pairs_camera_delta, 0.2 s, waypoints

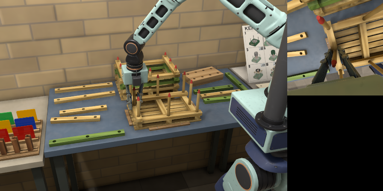R -39 36 1228, -2 80 60, 97 -12 19, 23. Base. Camera 726, -1 -86 -51

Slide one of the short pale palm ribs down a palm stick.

position x=+0 y=+1 z=+0 grip=+15
